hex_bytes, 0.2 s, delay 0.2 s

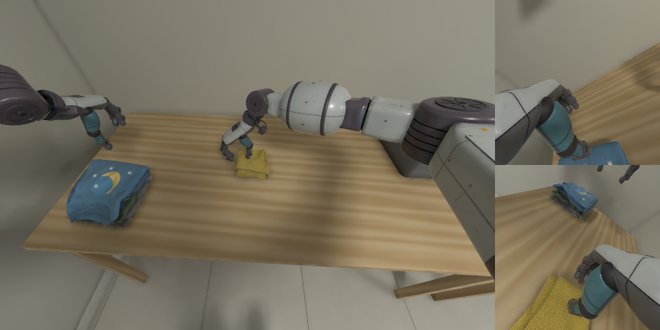R -34 561 542, 15 99 0, -99 15 5, 48, tips 21 24 153, 30 92 154, 6 92 154. L -430 380 472, 0 99 14, 2 14 -99, 80, tips 21 -8 153, 30 -108 154, 6 -108 154. Base. Head 0 49. Camera 1395, 0 75 66, 100 0 0

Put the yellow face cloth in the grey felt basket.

80181384C80080080099980080080080080080080080080080080080080080080054F800800800800800800800800800800800800800800
